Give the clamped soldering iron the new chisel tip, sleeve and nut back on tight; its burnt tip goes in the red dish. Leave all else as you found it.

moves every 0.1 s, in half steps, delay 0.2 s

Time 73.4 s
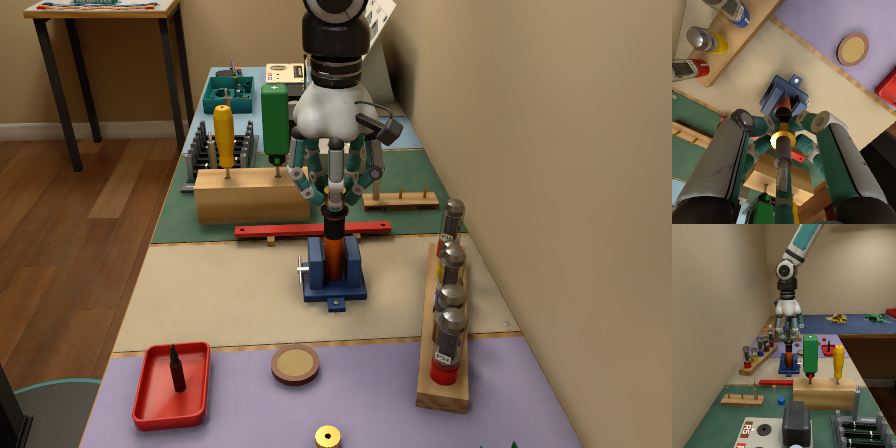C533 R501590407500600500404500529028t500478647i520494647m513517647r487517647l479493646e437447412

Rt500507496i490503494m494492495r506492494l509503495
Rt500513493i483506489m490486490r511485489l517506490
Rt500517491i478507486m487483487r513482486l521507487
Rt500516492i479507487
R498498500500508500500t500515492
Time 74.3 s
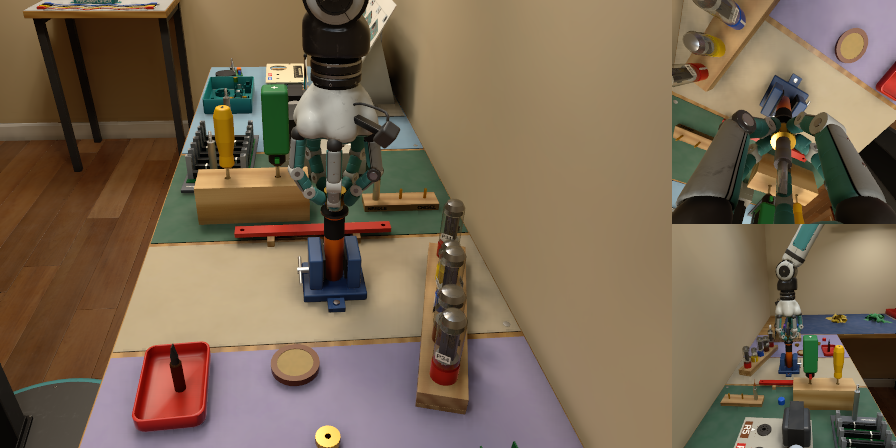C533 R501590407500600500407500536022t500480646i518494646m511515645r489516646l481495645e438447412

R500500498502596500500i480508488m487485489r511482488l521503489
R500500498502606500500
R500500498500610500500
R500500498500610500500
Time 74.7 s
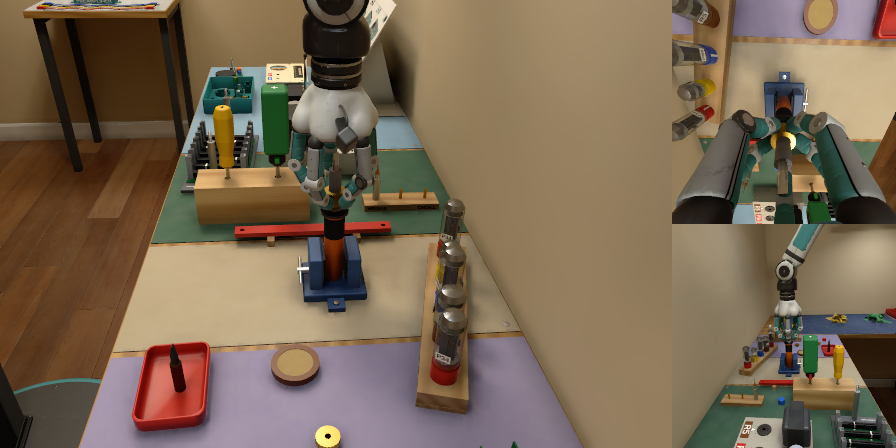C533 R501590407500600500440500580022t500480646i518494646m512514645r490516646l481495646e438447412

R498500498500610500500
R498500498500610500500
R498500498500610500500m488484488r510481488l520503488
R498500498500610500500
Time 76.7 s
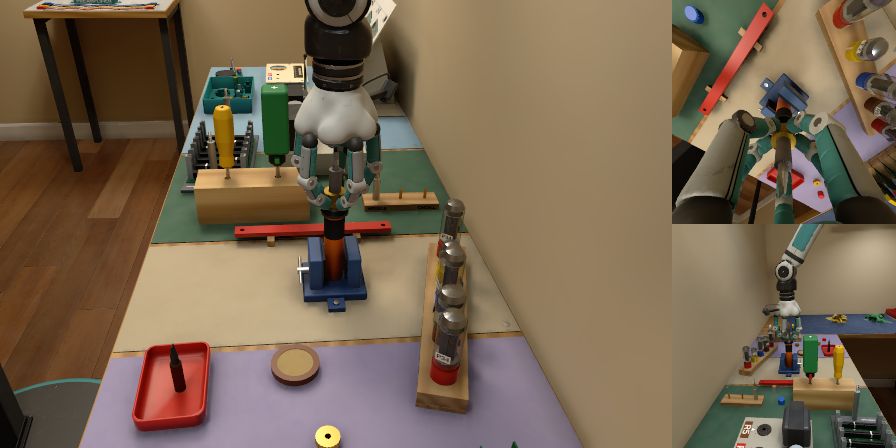C533 R501590406500600500476500403022t500480646i518493646m512514645r489516646l481495646e438448412

R498500500498610500500
R498500500500598498500
R498500500500578498500
R500500500500552500500
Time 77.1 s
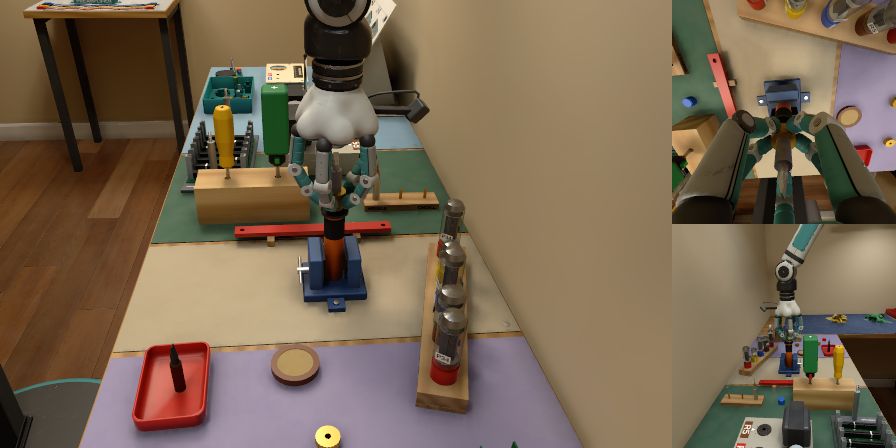C533 R501590407500600500414500450022t500480646i518493646m512514645r490516646l481495646e438448412

hold
R500500500500506500500i480508488m488485489r509481489l521502488
hold
hold
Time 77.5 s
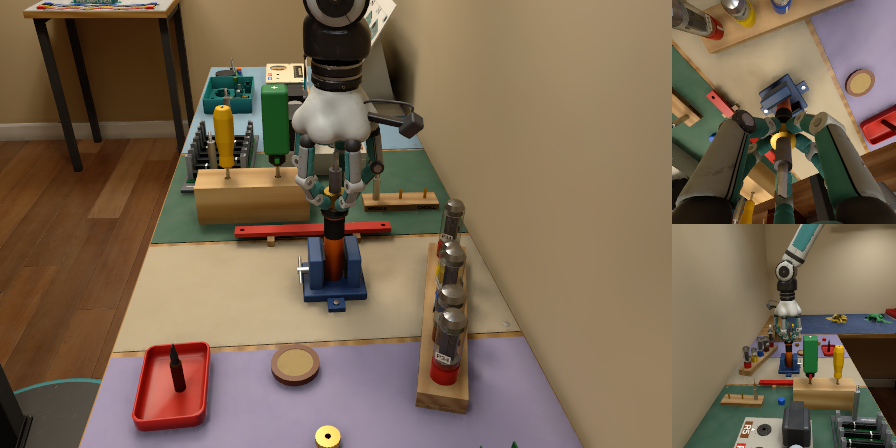C533 R501591407500600500401500488022t500480646i518493646m512514645r489516646l481495646e438448412

Rt500508496i489503495m494492495r506491495l511502495
Rt500499500i499498500m501499500r502501500l500502500
Ri500498500m502499500r501501500l499502500
Rt500499500m502499500r501501500l499501500
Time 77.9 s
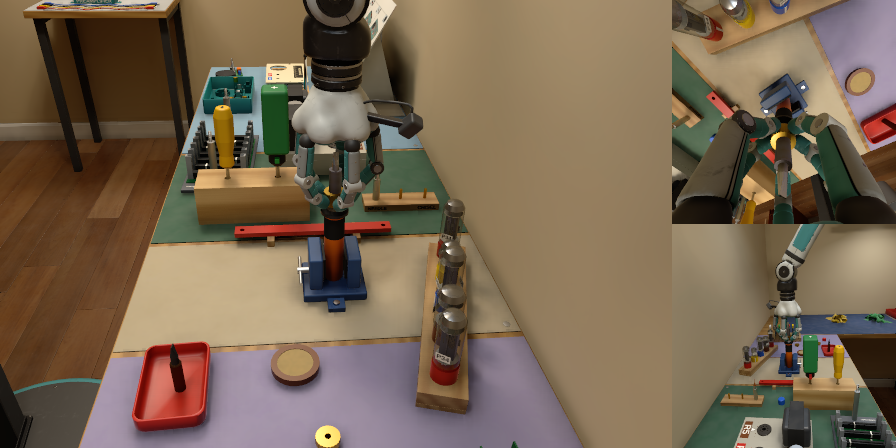C533 R501591407500600500401500488023t500480646i519496646m510516645r487515646l481493646e438448412

Ri500499499m501499499r500501499
Rt500499499i500499499m501500499l499500499
Rt500498499i502498499m501501499r499502499l498500499
Rt500498500m502501500
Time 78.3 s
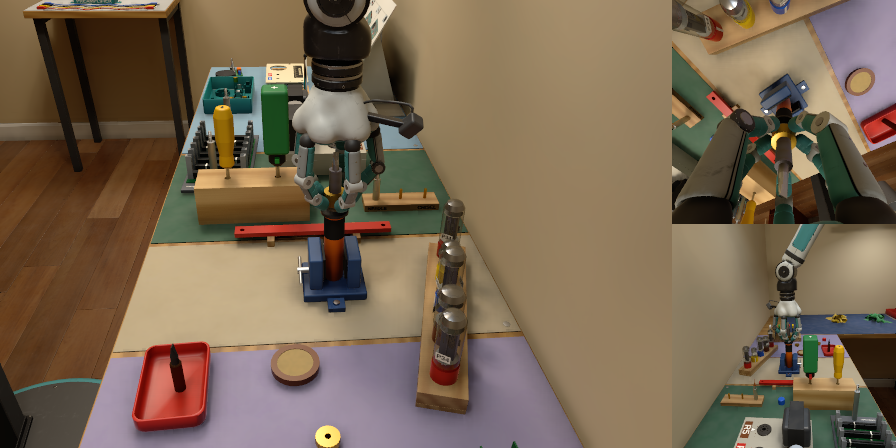C533 R501591407500600500401500489027t500478646i520494646m513517646r488517646l479494646e438448412

R498498500500484500500i501498500
R498498500500458500500i500500501m501500500
R498498498500430500500i501500500m500501500
R498498498500408500500i501500501m500502501r499501501l499499501
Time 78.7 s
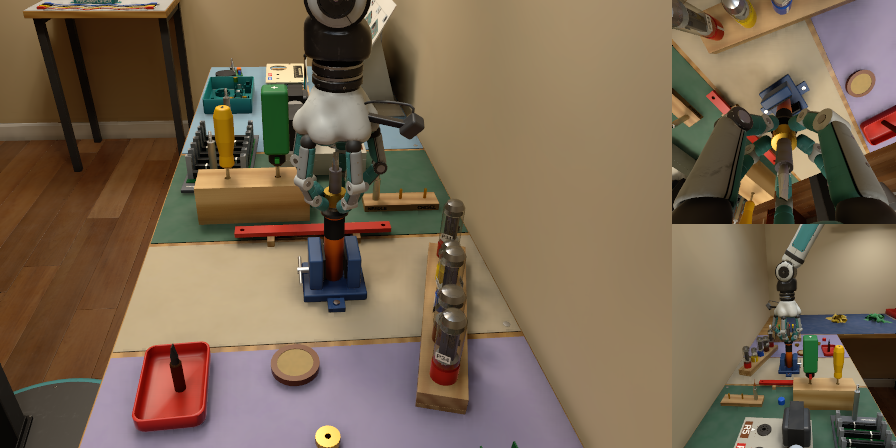C533 R501591407500600500401500484030t500476646i522492645m514518645r487519645l478494645e438448412

R498496500500396500500t500499501i502500501
R498496500500392500500m501502501r499501501l499499501
R498498500500390500500
R498498500500390500500r499501500l499499500
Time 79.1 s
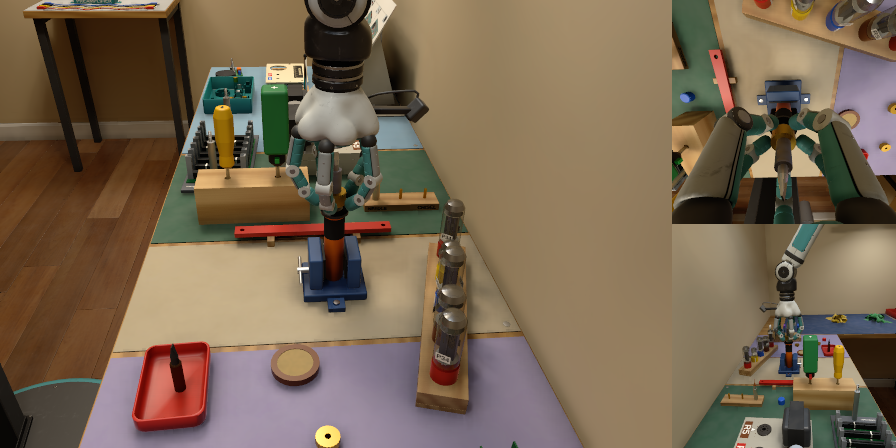C533 R501591407500600500429500430032t500476646i523492646m514519646r486519646l477493646e438448412

R498498500500390500500
R498498498502392500500
R498498498502392500500
R498498500500390500500
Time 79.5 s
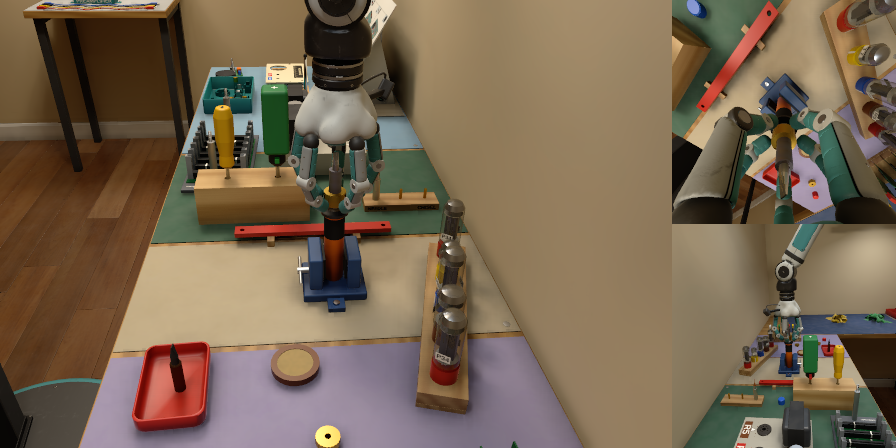C533 R501590407500600499501499400034t500475647i524492647m515520647r485520646l476492646e438448412

R498498500500390498500
R498498500500390500500
R498498498500390500500
R498498500500390500500
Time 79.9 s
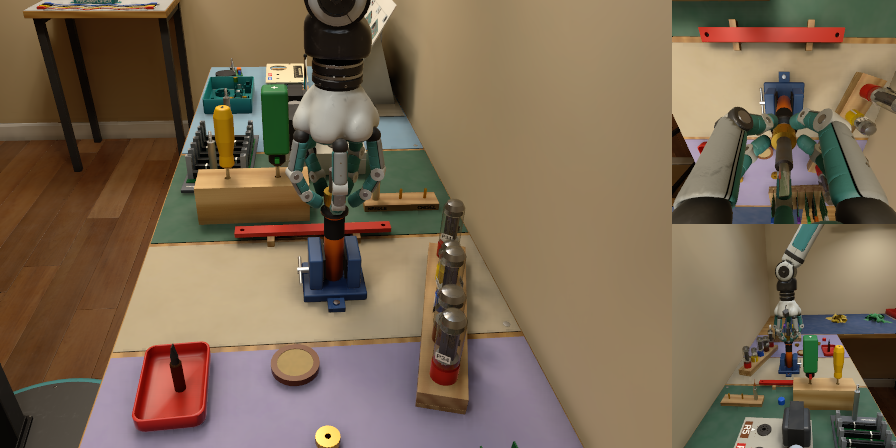C533 R501590407500600500573500431034t500475647i524492647m515520647r485521646l476492646e438448412

R498498500500392500500
R498498500500392500500
R498498500500390500500
R498498500500390500500
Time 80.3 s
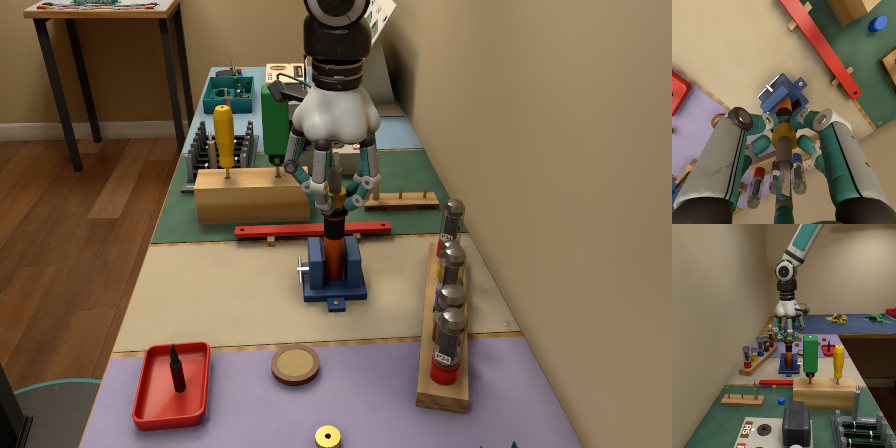C533 R501590407500600500600500505035t500475647i524492647m515520647r485521646l476492646e438448412

R498498500500390500500
R498498500500390500500
R498498500500390500500
R498496500500392500500
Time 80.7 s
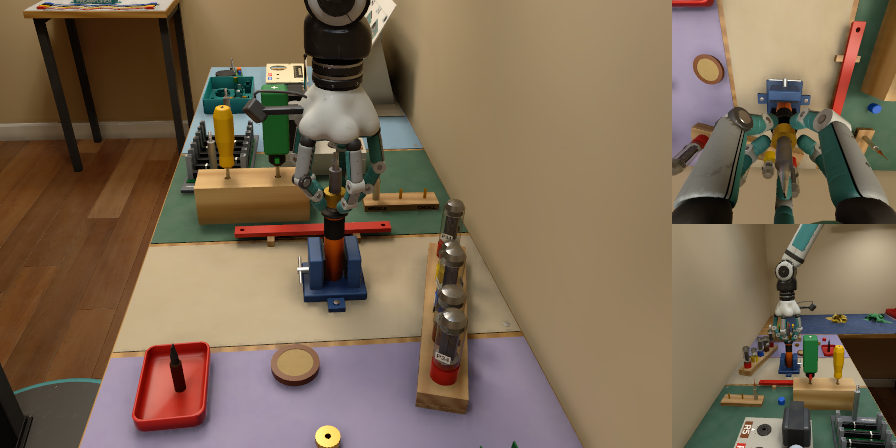C533 R501590407500600500558500581035t500475647i524492647m515520647r485521646l476492646e438448412

R498496498500392500500
R498498498500390498500
R498498500500390498500
R498498500500390500500
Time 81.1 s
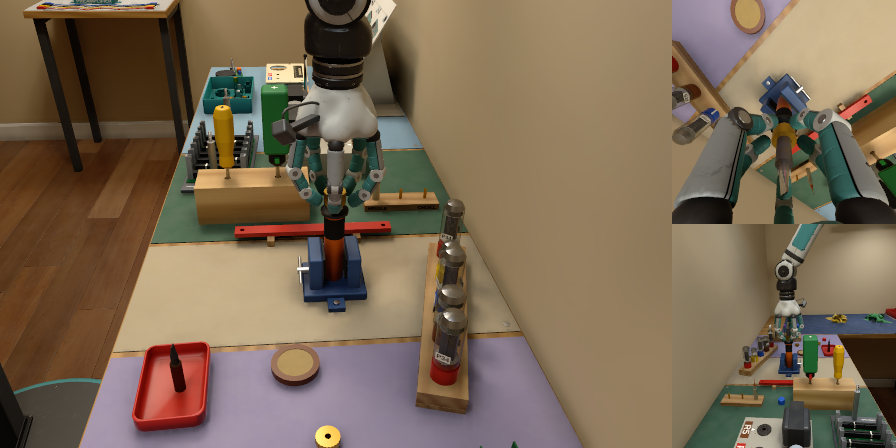C533 R501590407500600500492500600035t500475647i524492647m515520647r485521646l476492646e438448412

R498498500500390500500
R498498500500390500500
R498498500500416500500
R498498500500458500500
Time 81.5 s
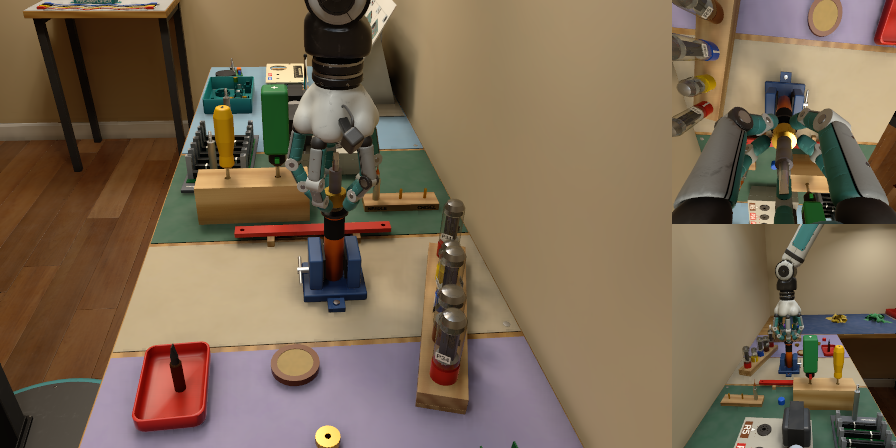C533 R501590407500600500422500563035t500475647i524492647m515520647r485521646l476492646e438448412

hold
hold
Rt500502500i498501500m499499500r501499500l501500500
Rt500505500i495502500m497496500r503496500l504501500
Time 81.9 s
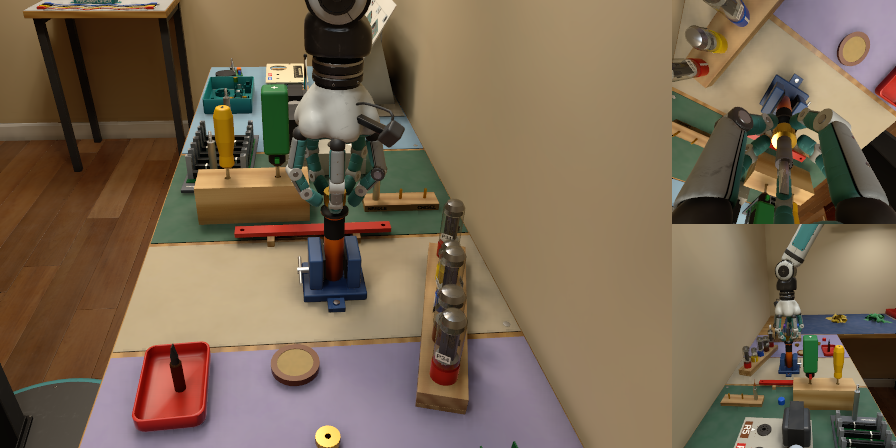C533 R501590407500600500404500529035t500475647i524492647m515520647r485521646l476492646e438448412

Rt500505500
Rt500506500i495502500m497496500r503496500l504502500
Rt500501500i499500500m497496500r503496500l504502500
Rm500500499r500500499l504502500
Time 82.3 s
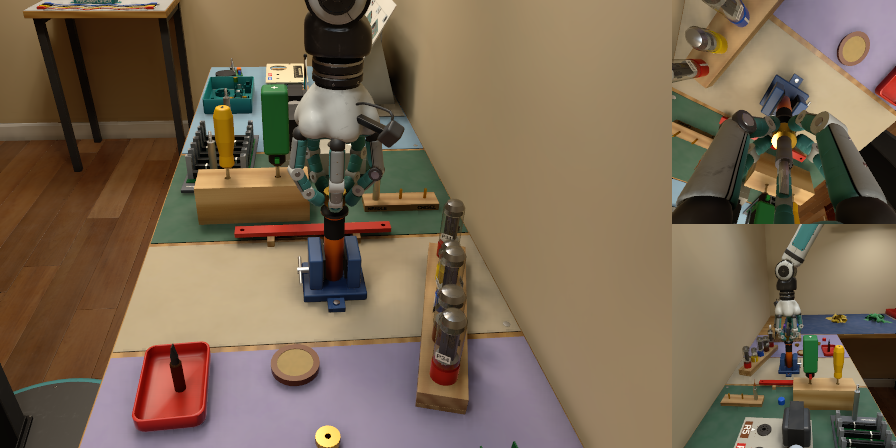C533 R501590407500600500404500529027t500479647i520494647m513517647r487518647l479493646e438448412

Rt500507496i490503495m495493495r505493495l507502496
Rt500514493i482506490m490486491r509487491l514504492
R498498498500502500500i482506490m490486491r510487492l514504491
R498498500500514500500
R498498500500532500500
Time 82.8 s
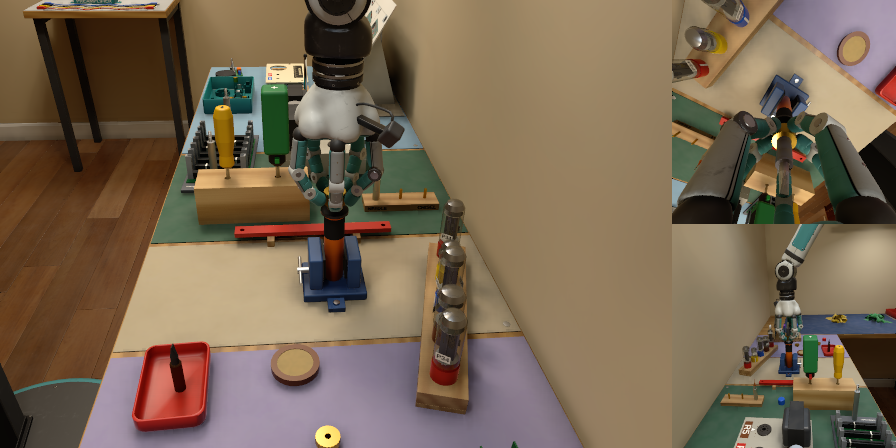C533 R501590407500600500404500529024t500481647i519495647m512516646r488516646l481494646e438448412

R498496500500552500500
R496498499500570500500l513503493
R498498500500588498500
R498498500500602500500t500513493i483505490m490486491r509486491l515504492
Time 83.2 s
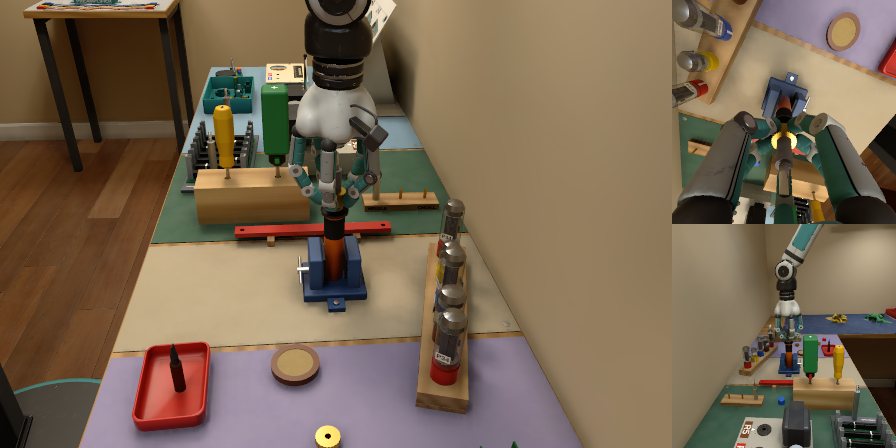C533 R501590407500600500417500555023t500481647i519495647m512516646r489516646l481494646e438448412

R498498500500608500500t500514493i480506489m488485490r511485490l517504491
R498498500500610500500t500516491i478506487m487483488r512483488l519505489
R498496500500610500500t500517491i478507486m486482487r513482488l520505488
R498498500500610500500m487482487
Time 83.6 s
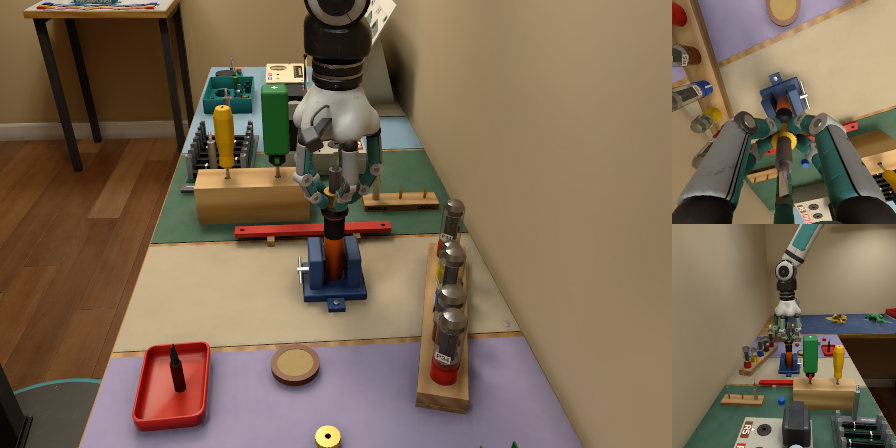C533 R501590407500600500476500597023t500481647i519495647m512516646r489516646l481494646e438448412

R498498500500610500500
R498496500500610500500
R498498500500610500500
R498498500500610500500
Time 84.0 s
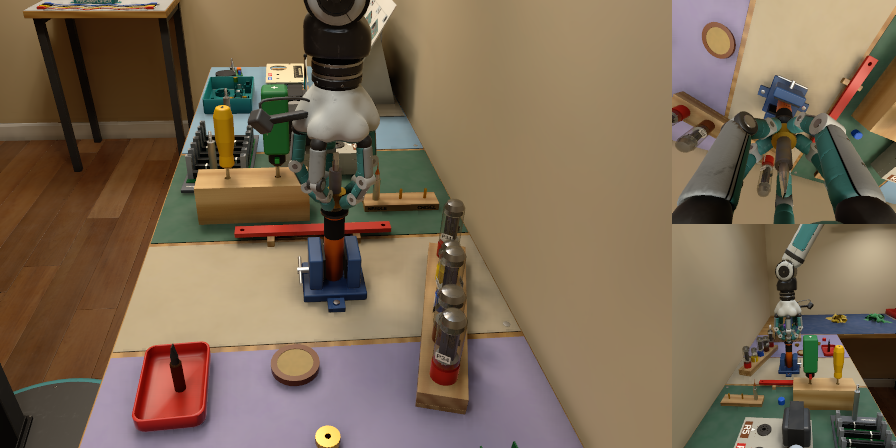C533 R501590407500600500553500585023t500481647i518495646m512516646r489516646l481494645e438448412

R498496500500610500500
R498498498500610500500
R498498498500610498500
R498496498500612498500
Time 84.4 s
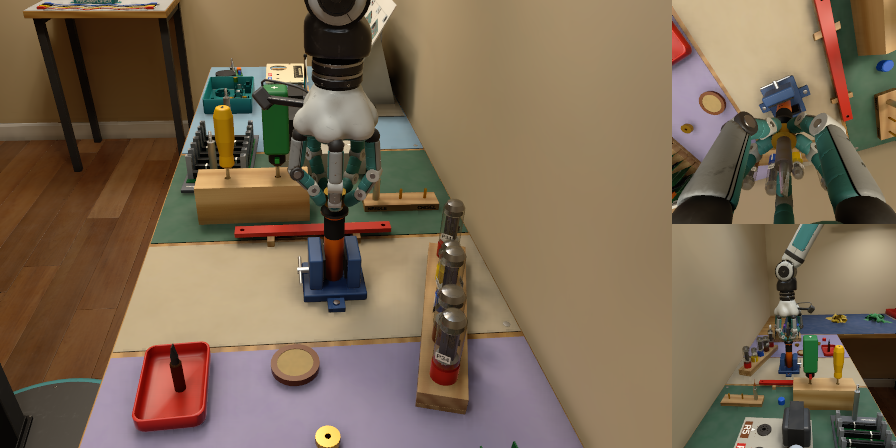C533 R501590407500600500598500520023t500481647i518495646m512516646r489516646l481494645e438448412

R498498498500612500500
R498498498500610500500
R498496500500610500500
R498498498500610500500
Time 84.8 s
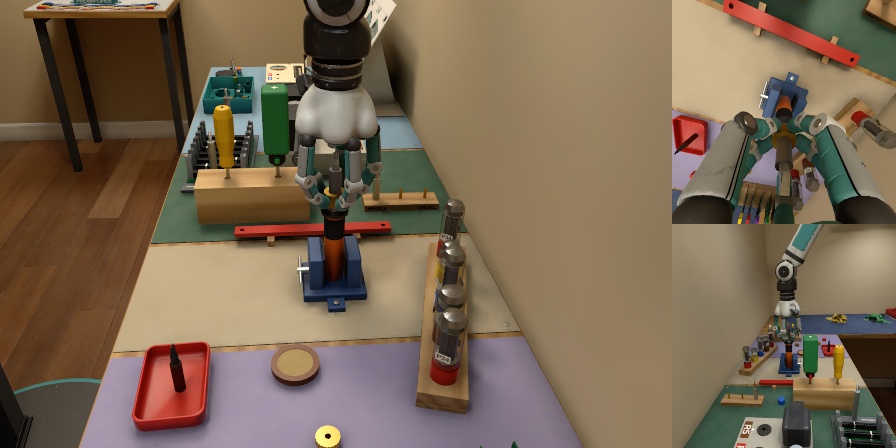C533 R501590407500600500582500443023t500481647i518495646m512515646r489516646l481494645e438448412

R498498498500610500500
R498496498500610498500
R498498498500610498500i478506486l520504488
R498498498500610500500
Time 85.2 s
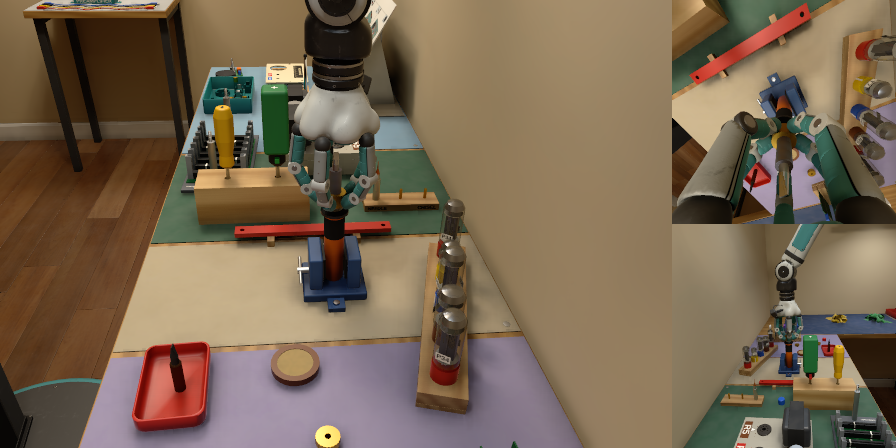C533 R501590407500600500516500401023t500481647i518495646m512515646r489516646l481494645e438448412

R498498500500610500500
R498498500500610500500
R496496499500610500500
R498498500500606500500
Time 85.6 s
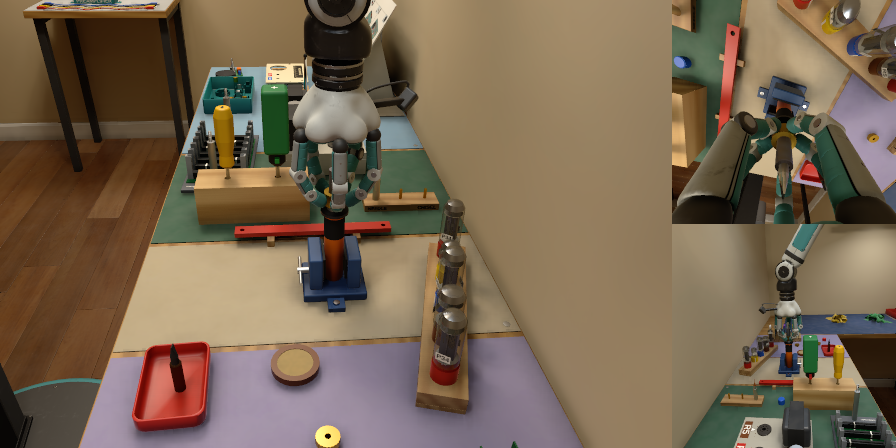C533 R501590407500600500440500420023t500481647i518494646m512515646r489516646l481494645e438448412

R498498500500588500500i478507487m486484488r512482487l520504488
R498496500500566500500
R498498500500536500500t500515492i481506489m488486490r510485490l517502491
Rt500512494i484504492m491488493r509488493l514502493
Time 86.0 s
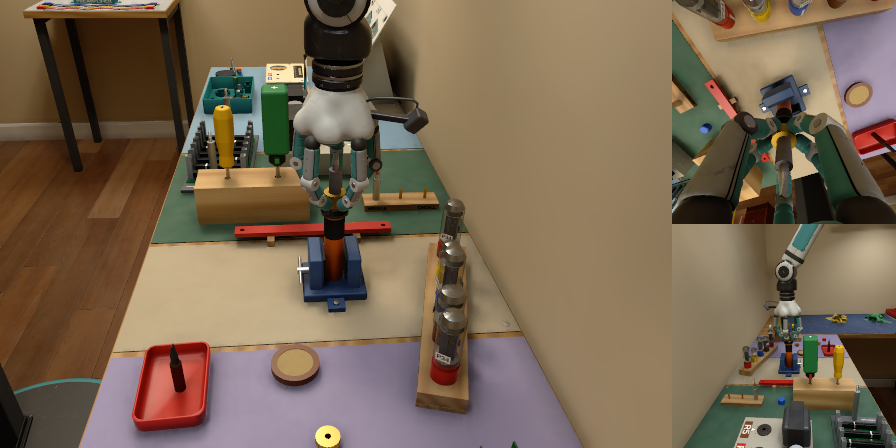C533 R501590407500600500403500478023t500481647i518495646m511516646r488516646l481494645e438448412

Rr509488492
Rt500513493i484503491
Rt500510495i487502493m494490494r507491494l510503494
Rt500503498i495501498m498497498r503497498l504501498
Rt500499500i500501500m500501500r500501500l499500500
Ri501500500
R498498500t500499500m500501500r500501500
Ri501500500l499499500
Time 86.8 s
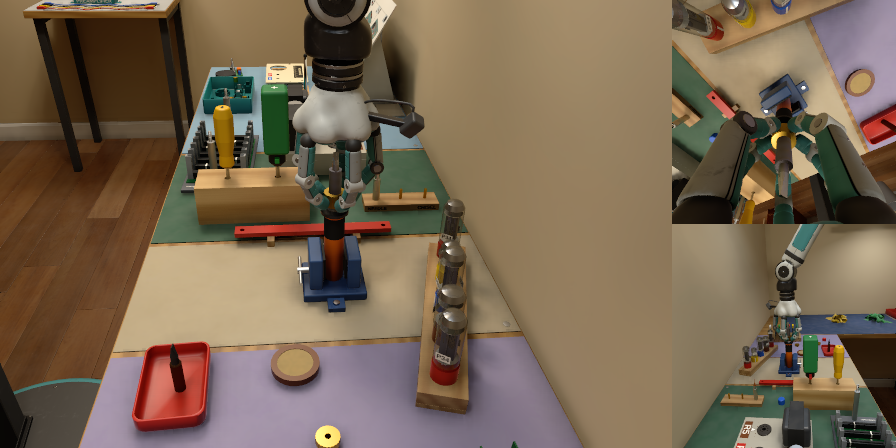C533 R501590407500600500401500487026t500479647i520495647m512517647r487517646l480493646e438448412

Rt500497500i503499500m502502500r498502500l497499500
Rt500496499i504499499m503503499r497503499l496498499
Rt500497500r498503500l498499500
Rt500498500i502499500r499502500l499500500
R498498498500496500500i501499500l500501501
R498498498500474500500m500500501l500501501
